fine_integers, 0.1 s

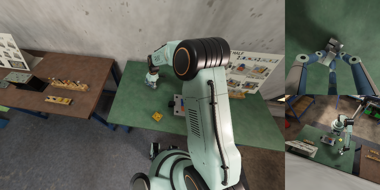R 512 218 859, 1 1 -100, -90 44 0, 22, tips 0 -28 147, 13 7 147, -12 7 147. Base. Camera 38 220 1506, 49 7 -87, 15 -99 0
51231,21762,85909,-16529,26581,23,2155,0,-2800,14674,1276,731,14710,-1155,724,14694,0,0,0

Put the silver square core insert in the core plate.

51237,21757,85909,-16528,26581,22,1445,0,-2802,14674,776,431,14710,-655,424,14694,1,-2,0
